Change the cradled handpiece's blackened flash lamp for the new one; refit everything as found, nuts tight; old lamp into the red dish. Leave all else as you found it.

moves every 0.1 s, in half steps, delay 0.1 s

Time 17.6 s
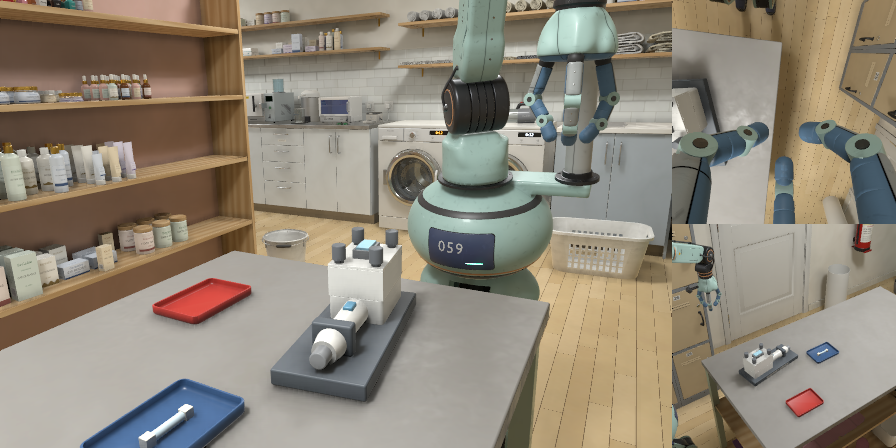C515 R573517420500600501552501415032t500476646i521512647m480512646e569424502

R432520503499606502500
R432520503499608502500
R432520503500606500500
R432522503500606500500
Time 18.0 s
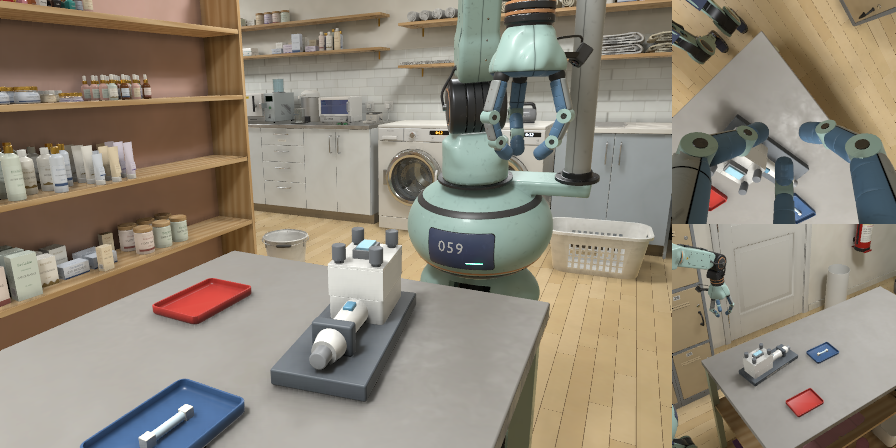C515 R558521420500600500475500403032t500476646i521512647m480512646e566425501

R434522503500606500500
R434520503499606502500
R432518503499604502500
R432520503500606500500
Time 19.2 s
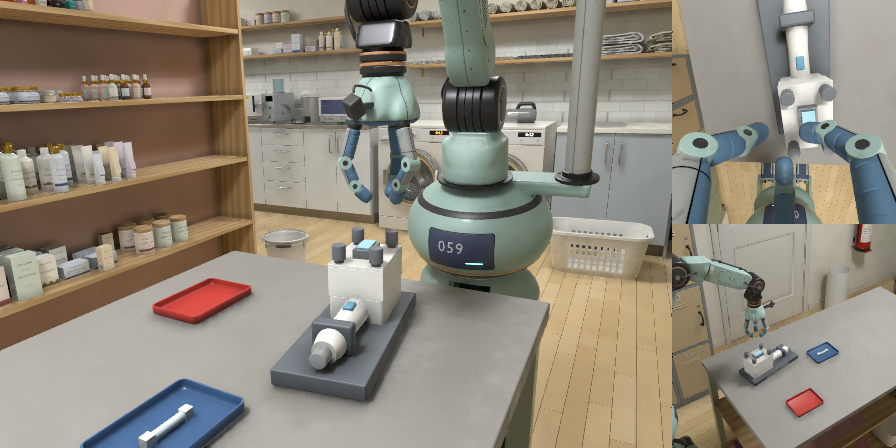C515 R513535422501600500455500589032t500476646i521512647m480512646e551433491

R434520503499602502500
R444518502500586500500
R457514501500568500500
R478506500499538502500
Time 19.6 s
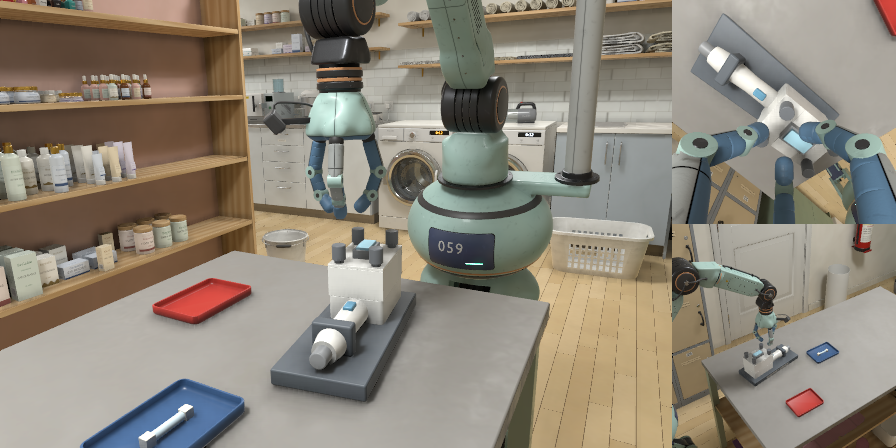C515 R500539422501600500524500597032t500476646i521512647m480512646e544437488

R493502501499512502500
hold
hold
R504514500
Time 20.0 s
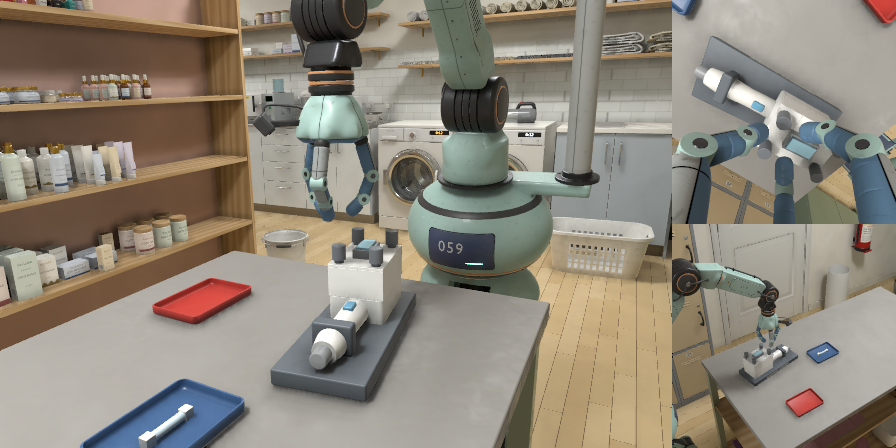C515 R498540422500600499534501594032t500476646i521512647m480512646e542438487

R506532501502498501500
R504544500
R503548499
R502542501
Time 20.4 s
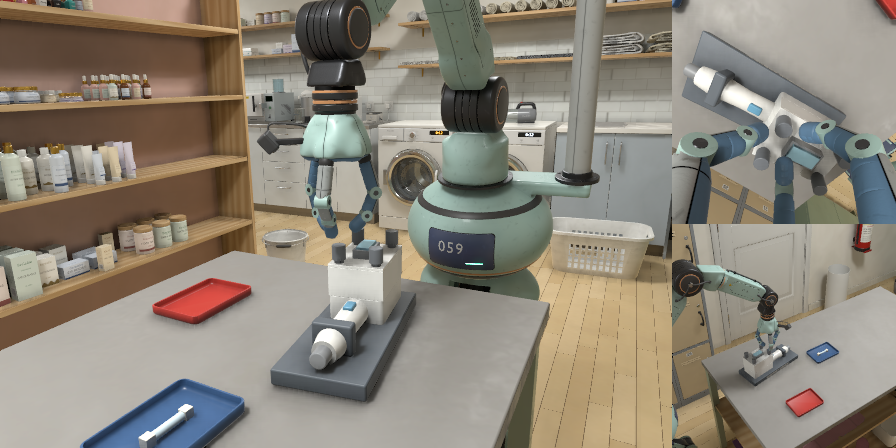C515 R499547422500600500534500594032t500476646i521512647m480512646e542440485

R500528500t500505500i495497499m504497500
R500516500t500510500m508495500
R500508500t500507500i495497500m504498500
Rt500505500i496498500m504498500
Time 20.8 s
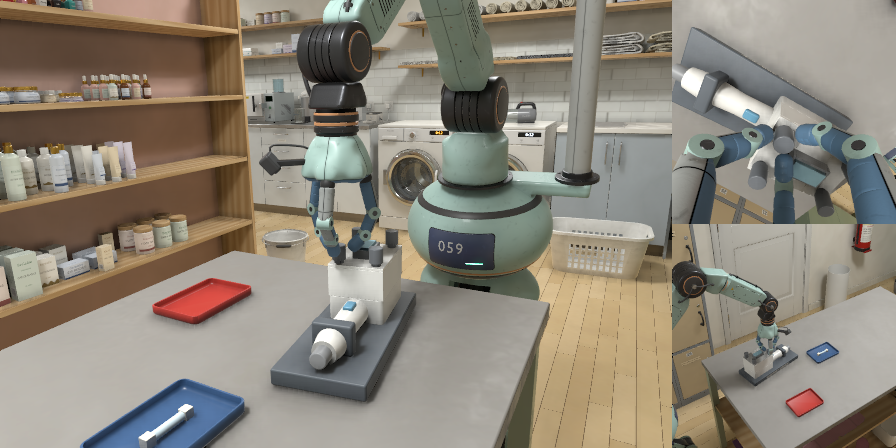C515 R499553423500600500533500594021t500482646i517510646m484509647e540442483

Rt500499500i496498500m503498500
Rt500505498i494497497m506496497
Rt500515492i483490489m518489489
Rt500525485i473484479m528484478
Rt500526484i471483477m530483476
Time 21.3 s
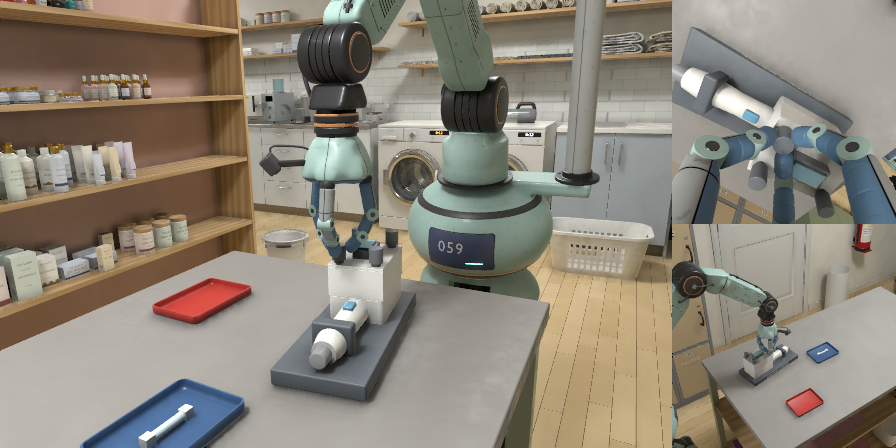C515 R499553423500600500533500594016t500484646i514508646m486508646e540442483

hold
Rt500524485
R499498502500488500500
R499498502500464500500
R500498500500436500500
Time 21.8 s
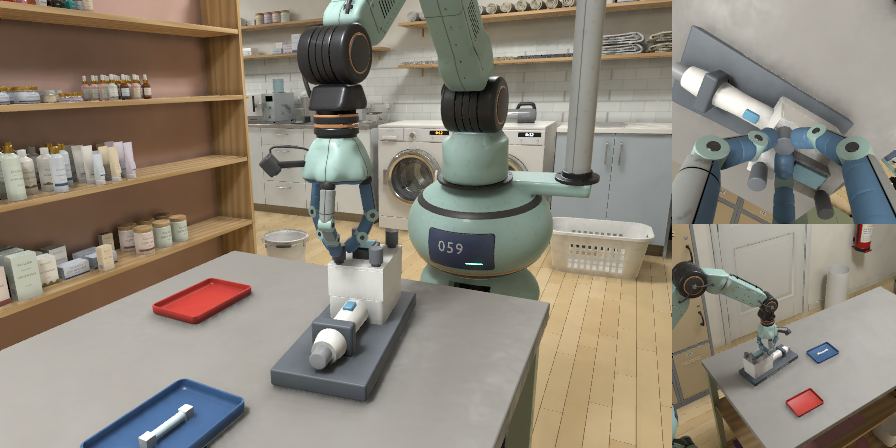C515 R499553422500600500530500595013t500486645i512508645m488507645e540442483

R500498500500406500500
R500498500502388501500
R499498502502384501500
R499498502500382500500
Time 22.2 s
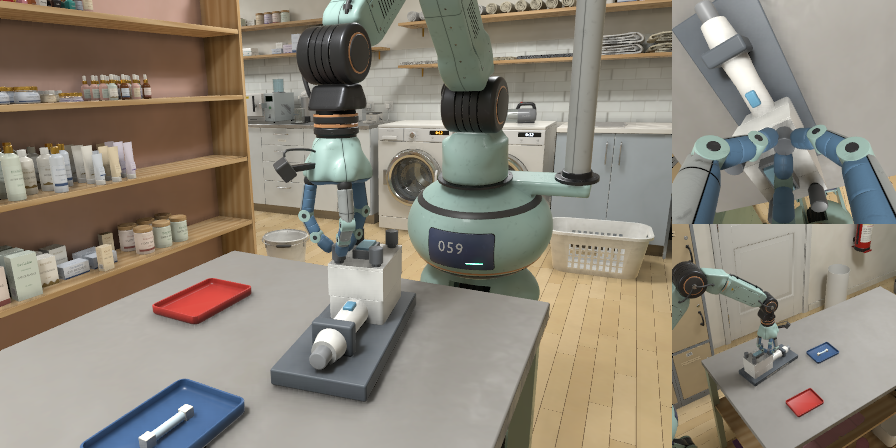C515 R499553422500600500466500594013t500486645i512508645m487507645e540442483

R500498500500380500500
R500498500500382500500
R500498500502380501500i473482477
R500498500502380501500
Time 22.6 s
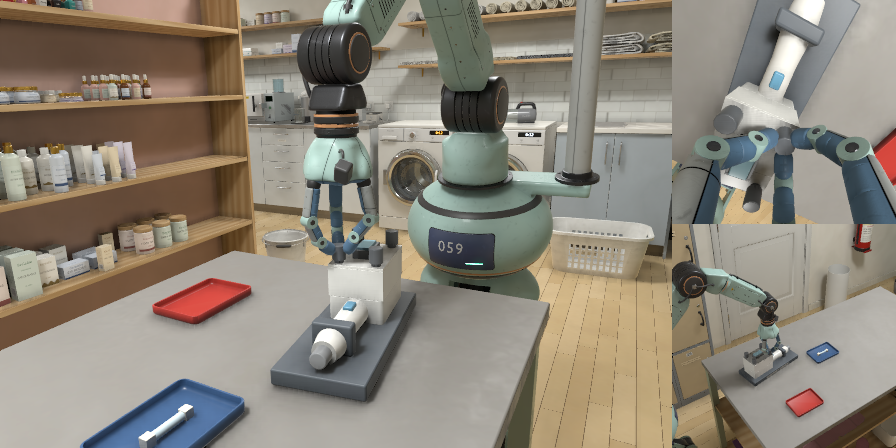C515 R499553423500600500406500533013t500486645i512508645m487507645e540442483

R500498500500380500500
R500498500500380500500
R500498500500382500500
R500498500502384501500
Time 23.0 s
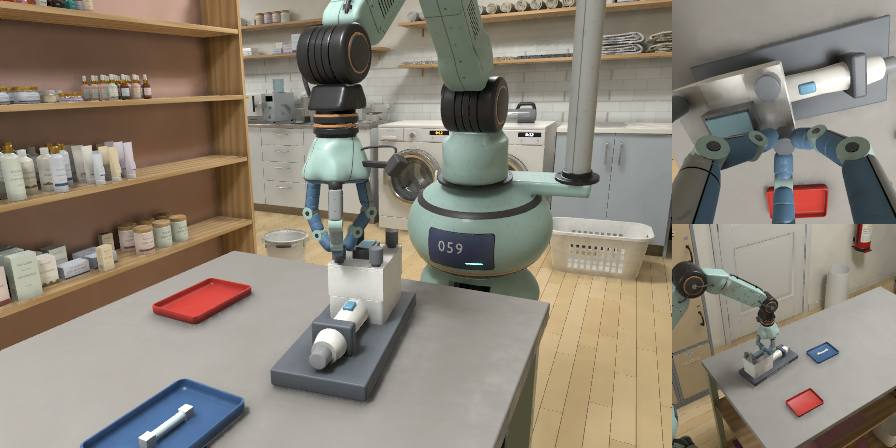C515 R499553423500600500416500446013t500486645i512508645m487507645e540442483

R500498500502382501500
R500498500500380500500
R500498500500382500500
R500498500502382501500i473481478m530484476
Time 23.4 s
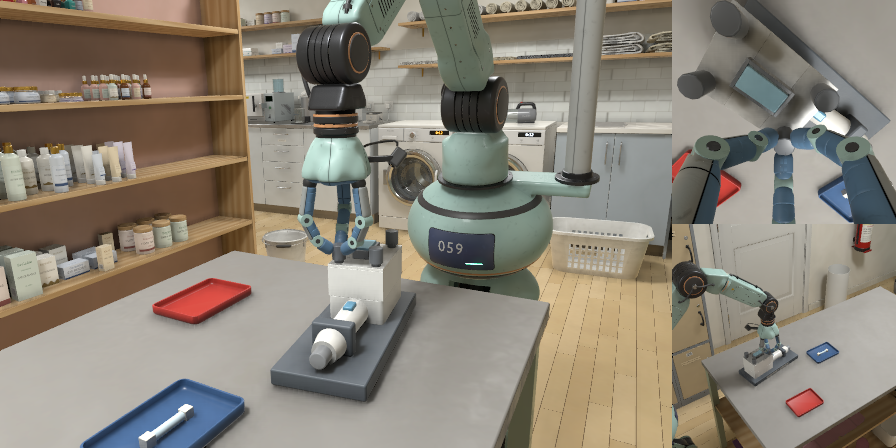C515 R499553423500600500490500401013t500486645i512508645m487507645e540442483

R500498500502382501500
R500498500500380500500
R502498501500380500500
R502498501500382500500
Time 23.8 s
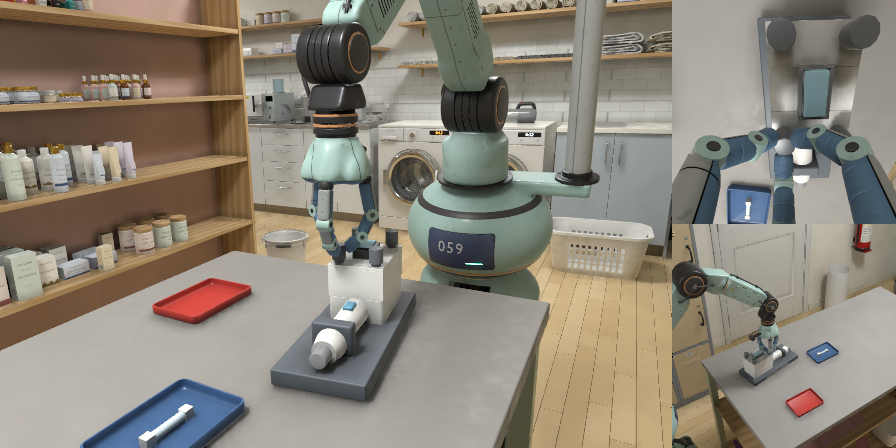C515 R499553422500600500571500429013t500486645i513508645m488507645e540442483

R502500501500384500500
R500500500500382500500
R500498500502382501500
R502498501501396503500t500513494i485490491m517491490
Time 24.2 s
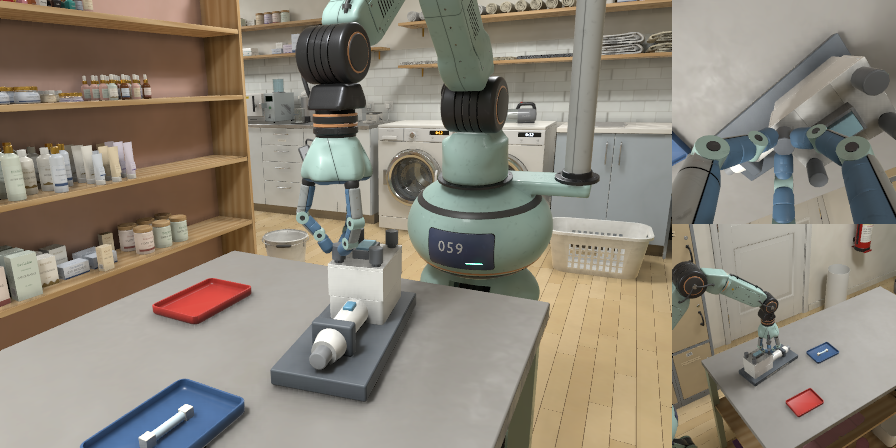C515 R499553422500600500599500511013t500486645i513508645m488507645e540442483

R501496503499420502500t500499500i499500500m501500500
R499496502500462500500t500498500i502501500m498501500
R500498500501514498500t500496500i503502500m497502500
R500498500500560500500t500497499i503501499m498502499
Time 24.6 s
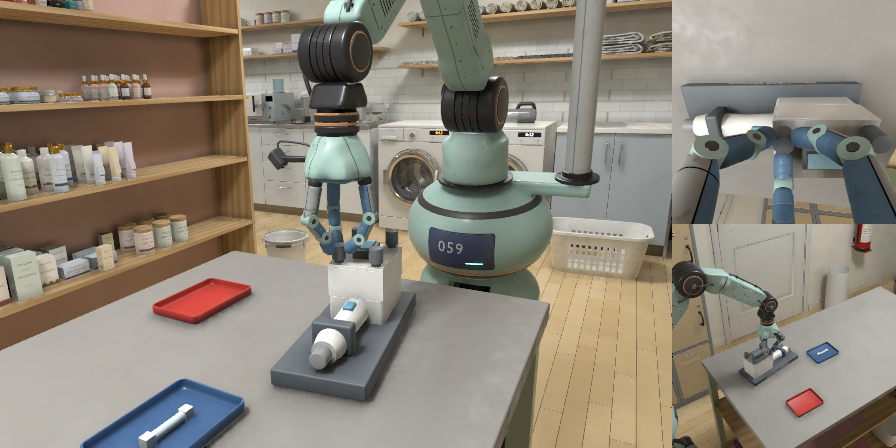C515 R499552423499600500577500564017t500483646i514509646m485507646e540442483

R500498500498594499500
R500500500498612499500t500499500i502501500m498502500
R500500500500616500500t500498501i502501501m497502501
R500500500500618500500t500498501i502501501
